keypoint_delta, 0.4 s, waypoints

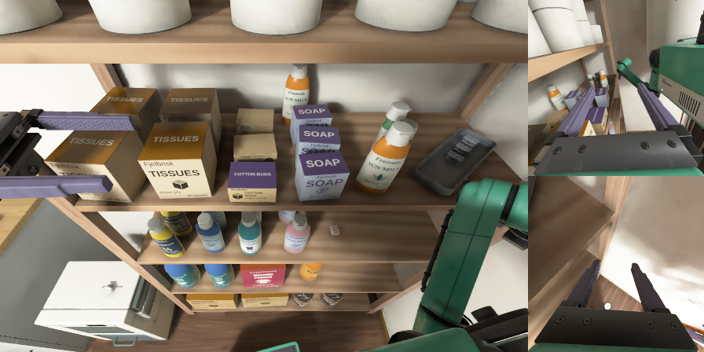R 521 426 213, 64 73 22, 49 -17 -86, 58. L -169 172 187, 99 7 8, 8 7 -99, 80. Camera 734, 0 75 66, 100 0 0

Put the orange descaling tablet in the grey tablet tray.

R482628479434530498474529518 L500500499501500501501499501
